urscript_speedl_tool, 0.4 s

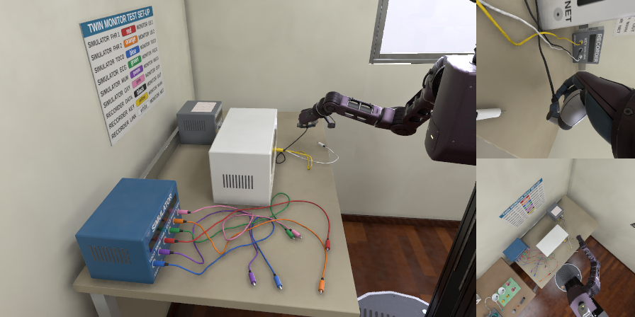R 274 591 1294, 17 76 63, -99 10 14, 2, tips 14 28 90, 15 49 92, 5 37 53, -8 35 47, -18 35 43. Base. Camera 666, -2 49 87, 100 4 0

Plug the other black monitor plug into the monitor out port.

speedl(in_tool([0.059, -0.016, -0.078, -0.56, 0.21, -0.85]), a=5)
rq_move(255)
set_thumb([0.002, 0.003, -0.004])
set_index([0.004, -0.004, -0.005])
set_middle([0.000, 0.000, 0.000])
set_ring([0.000, 0.003, -0.002])
set_little([0.000, 0.000, 0.000])
set_base([0.000, 0.000, 0.000])
